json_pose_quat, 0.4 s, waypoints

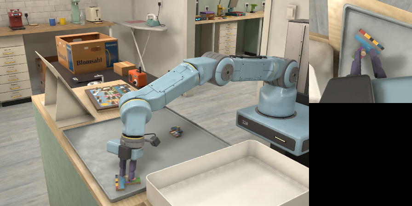R 807 116 896, 18 9 -98, 45 -89 0, 21. Base. Camera 1133 840 1417, -46 -81 -36, -86 50 -2
{"arm": {"position": [0.807, 0.116, 0.896], "rotation": [0.021, -0.968, -0.231, -0.098], "gripper": 0.021}, "base": [0.000, 0.000, 0.000]}

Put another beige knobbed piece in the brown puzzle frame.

{"arm": {"position": [0.808, 0.116, 0.889], "rotation": [0.021, -0.968, -0.229, -0.100]}, "base": [0.000, -0.001, 0.000]}
